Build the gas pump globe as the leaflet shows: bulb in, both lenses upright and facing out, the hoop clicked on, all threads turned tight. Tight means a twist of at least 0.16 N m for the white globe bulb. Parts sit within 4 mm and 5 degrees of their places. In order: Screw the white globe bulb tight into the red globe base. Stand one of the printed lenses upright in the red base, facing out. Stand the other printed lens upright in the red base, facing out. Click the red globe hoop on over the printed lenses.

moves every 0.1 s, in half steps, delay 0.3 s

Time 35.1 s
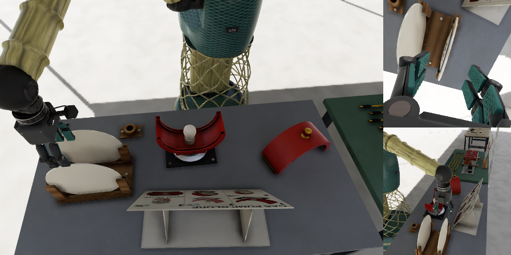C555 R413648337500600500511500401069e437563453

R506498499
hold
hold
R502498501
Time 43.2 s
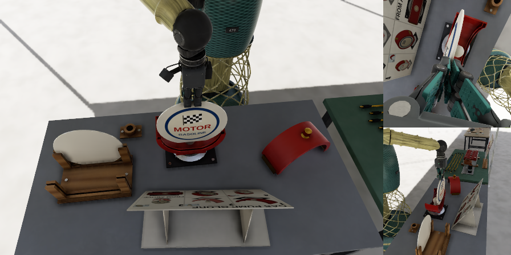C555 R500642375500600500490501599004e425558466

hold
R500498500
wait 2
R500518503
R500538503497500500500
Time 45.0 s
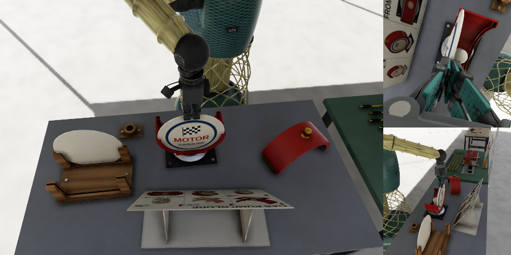C555 R500658375500600498490502599004e424562462

hold
hold
hold
hold
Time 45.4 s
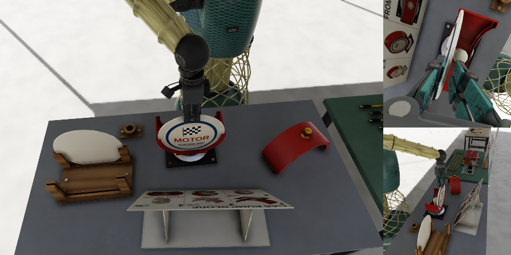C555 R500658375500600498490502599023e425562462

R502474501503500500500
R496448502
R476436499503500500500
R450444496502500501540
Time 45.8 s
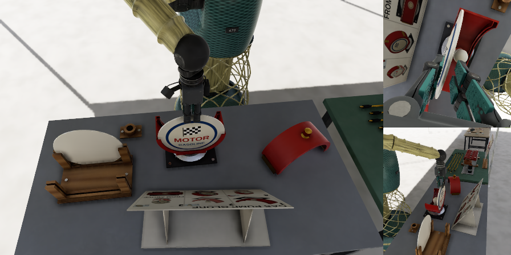C555 R500658375500600498490502599022e424562462

R421466491502500501540e452512529
R402488492500500500540e441526527
R395498491500500500527e439528529
R396498490e447528529
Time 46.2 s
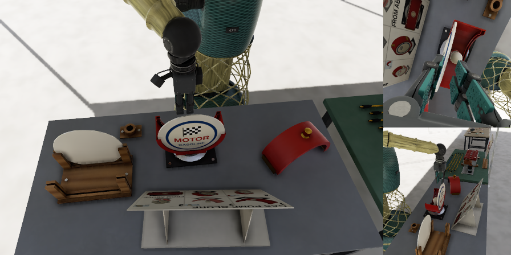C555 R492645374500600500490500599030e422560467

R399500492e451528527
R399502492e452530526
R396502490e456528524
R396502490e459528523
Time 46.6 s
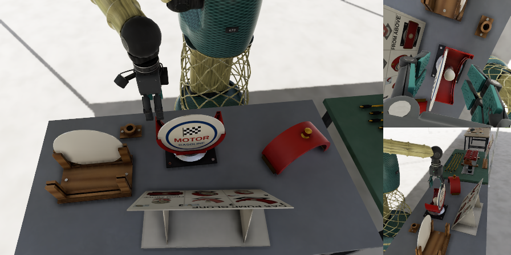C555 R470645372501600500490500599068e409566473

R398502491e460530522
R398500491e464530520
R396502490e468528518
R398502491e471528518
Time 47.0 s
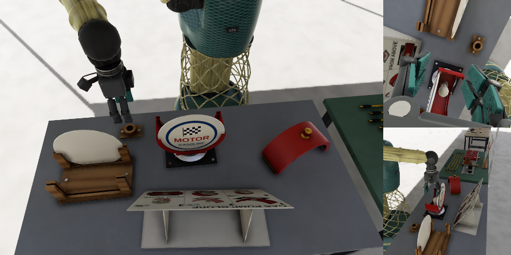C555 R447645370501600500490500599068e399573479

R401502491e473528515
R405504491
R427508493
R451512494
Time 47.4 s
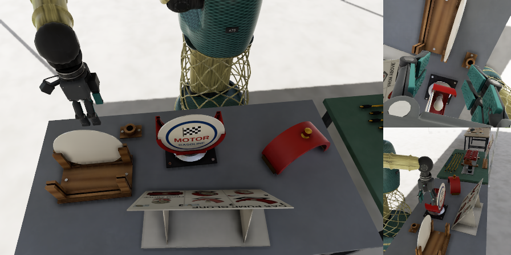C555 R425646368501600500490500599068e391580483

R478508498
hold
hold
R503498500
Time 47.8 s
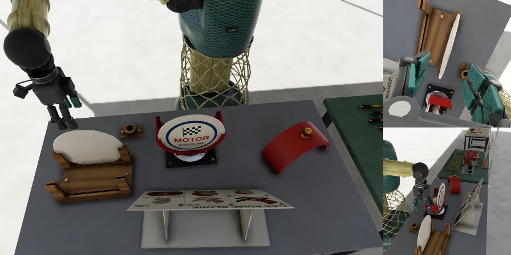C555 R410649367501600500490500599068e387584485

R500504500500498500460
R497526500500500500460
R497548500500500500462
R497566500e487526494
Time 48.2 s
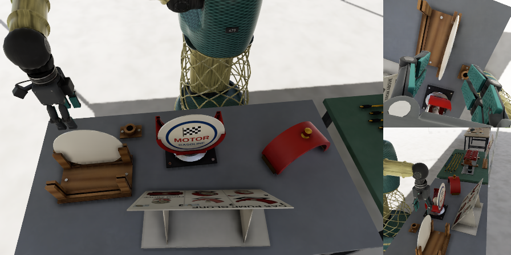C555 R410648367500600500489500599067e387584485

R497572500e485530493
R500562500e489524494
R502546501e494516495
R503524502e497510498
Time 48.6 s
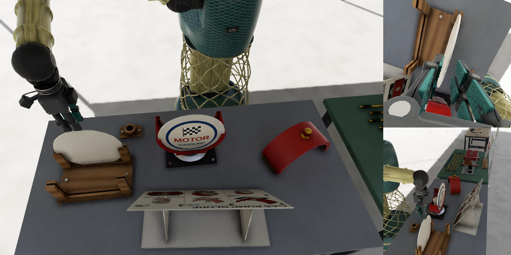C555 R410660367500600500489500599024e385588484

hold
R503498500
R502498501500502500476
hold
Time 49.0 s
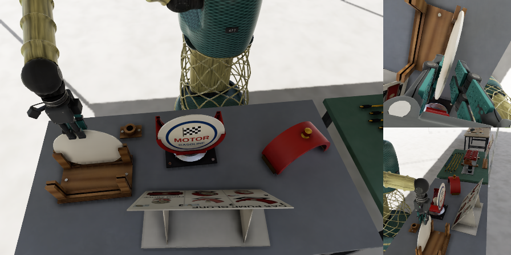C555 R409669367500600500489500599024e384591483

hold
hold
hold
hold
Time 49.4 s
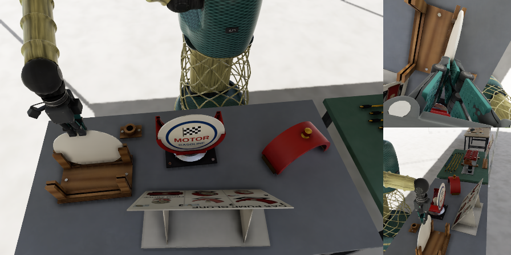C555 R409669367500600500490500599004e384592483

hold
hold
R503496500
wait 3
R503470502
R503440502
R503410502e510472510
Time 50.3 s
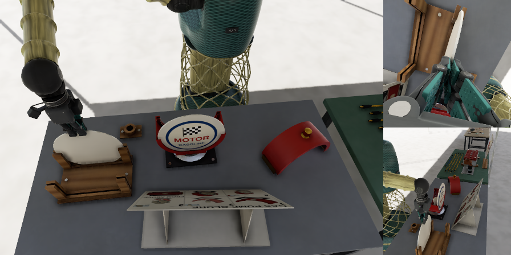C555 R409669367500600500490500599004e384591483

R503394502e513470510
R503388502e517464508
R508392503e521462506
R524396509e523460506
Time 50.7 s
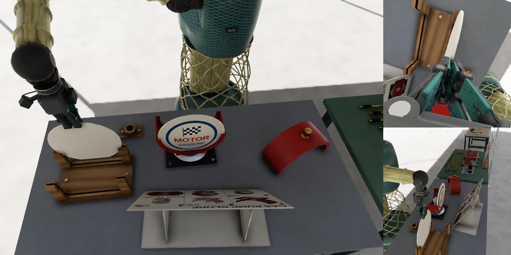C555 R409655367500600500490500599004e385588484

R543412516
R570440524
R592466532
R602486535e513476510
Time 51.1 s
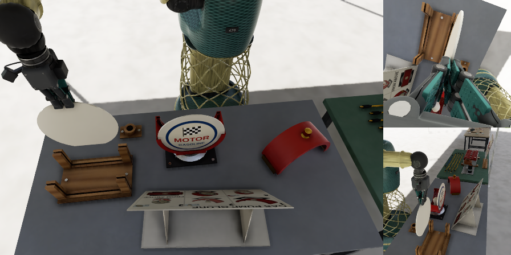C555 R413633368500600500490500599004e389580486

R604494536e513480506
R604500536e518478504
R604498536e522474502
R606496537e524472499
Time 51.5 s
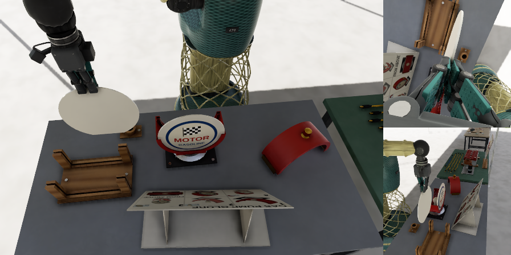C555 R432626375500600500490500599004e393573489

R604498536e527470495
R604500536e531470493
R604500536e535470492
R604500536e539468490
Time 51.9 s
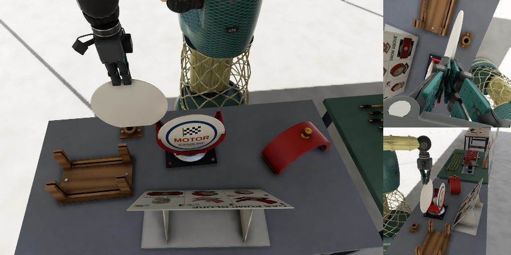C555 R451626381500600500490500599004e397567489

R604498536e543466488
R604504536503500500500e544468486
R600514535
R585540528
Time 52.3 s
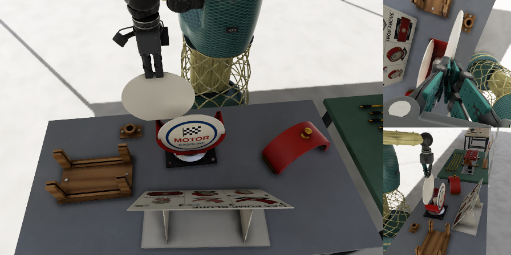C555 R476627390500600500490500599004e405560488

R562564521
R533568510
R512554504
R502528501
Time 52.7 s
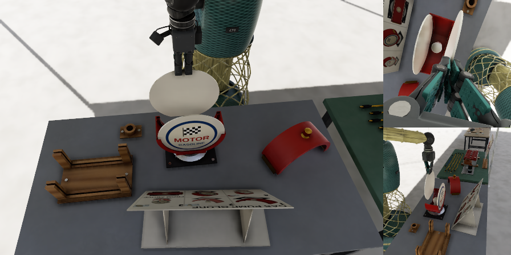C555 R495632397499600501490499599004e415554484

R502510501
hold
hold
hold
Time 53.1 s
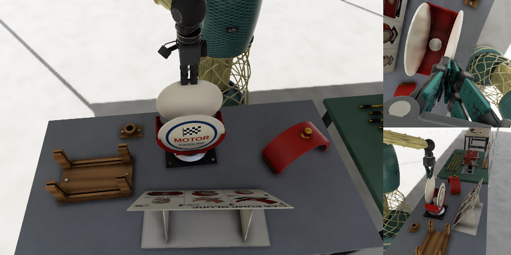C555 R498642398500600501490499599004e417554481

hold
R500498500e493506499
hold
hold
hold
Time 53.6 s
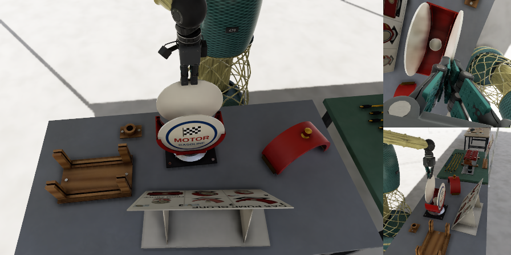C555 R498642398500600501490499599004e417554481

R502498501
hold
R499506502
R497522500498500499500
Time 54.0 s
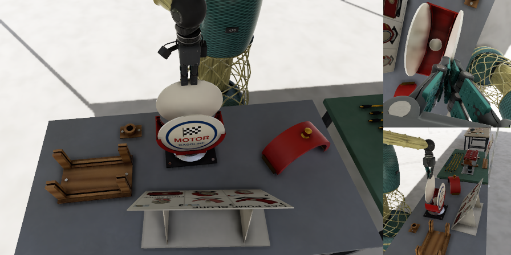C555 R498642398500600501490499599004e416555480

R497534500
R497538500
R500538500
R502538501
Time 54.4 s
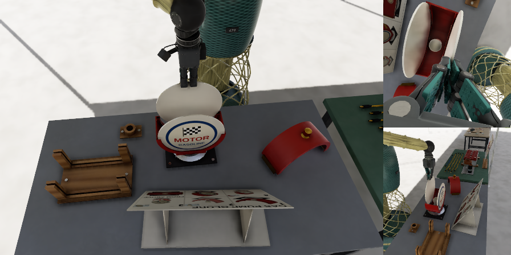C555 R497646398501600501490499599004e415556480

R502532501
R502522501
R502514501e497508490
R502512501502500501500
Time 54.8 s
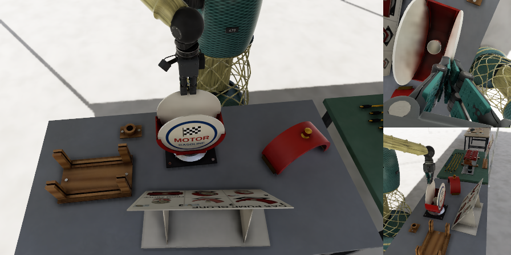C555 R497654398501600501490499599004e415557477

R500508500
R502502501501500498500
R502502501
R502502501
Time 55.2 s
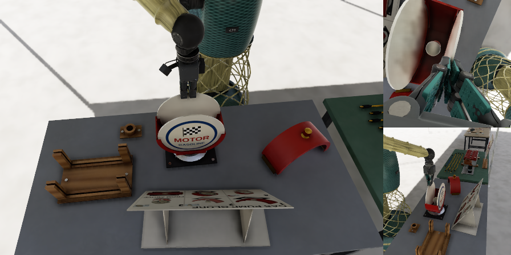C555 R497658398500600501490499599004e416558475

hold
R502498501
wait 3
R503500500500500500516
hold
hold
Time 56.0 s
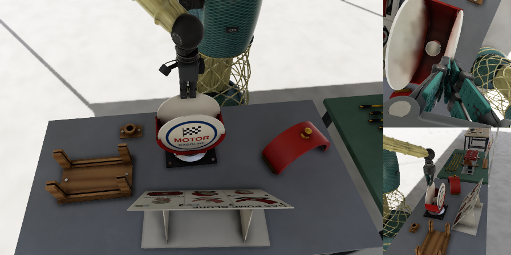C555 R497658398500600501490499599004e415559476

hold
hold
hold
R502472501
